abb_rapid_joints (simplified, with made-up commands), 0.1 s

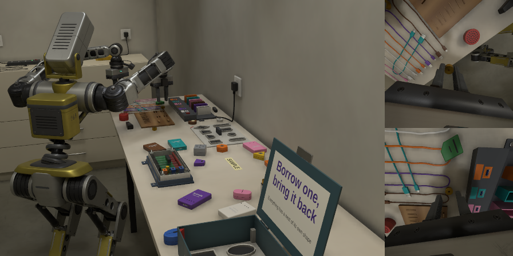R joints 116 28 -126 62 -59 82 -20, 566 -244 851, 0 0 -100, 70 -71 0, 33. L joints 111 0 -89 74 110 -96 143, 418 -69 918, 0 0 -100, -92 38 0, 20. Torso joints 230. Base. Camera -1639 -998 1430, 92 25 -30, 25 -97 -3
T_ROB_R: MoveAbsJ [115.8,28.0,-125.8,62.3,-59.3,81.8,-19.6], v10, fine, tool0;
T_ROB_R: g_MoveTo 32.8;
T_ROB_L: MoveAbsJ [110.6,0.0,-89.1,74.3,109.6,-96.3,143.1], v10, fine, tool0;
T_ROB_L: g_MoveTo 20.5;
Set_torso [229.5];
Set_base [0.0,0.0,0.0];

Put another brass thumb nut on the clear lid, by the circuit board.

T_ROB_R: MoveAbsJ [113.9,28.5,-126.1,63.5,-60.3,79.3,-18.9], v150, fine, tool0;
T_ROB_L: MoveAbsJ [110.6,0.0,-89.1,74.3,109.6,-96.3,143.0], v10, fine, tool0;
T_ROB_L: g_MoveTo 0.2;
Set_base [-0.3,0.1,0.0];
